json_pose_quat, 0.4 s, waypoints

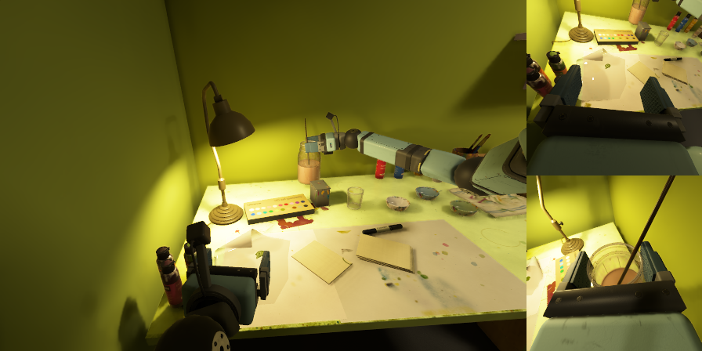R 476 -889 195, 99 10 -13, 10 -99 0, 75. L 503 -220 186, 17 -96 -21, -98 -17 0, 94. Camera 344 58 487, 31 -86 -41, -95 -31 -6
{"right": {"position": [0.476, -0.889, 0.195], "rotation": [0.033, -0.752, -0.039, -0.657], "gripper": 0.075}, "left": {"position": [0.503, -0.220, 0.186], "rotation": [0.404, 0.596, -0.500, 0.481], "gripper": 0.094}}

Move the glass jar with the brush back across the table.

{"right": {"position": [0.475, -0.890, 0.166], "rotation": [0.029, -0.753, -0.035, -0.657], "gripper": 0.064}, "left": {"position": [0.503, -0.219, 0.187], "rotation": [0.405, 0.595, -0.499, 0.482]}}
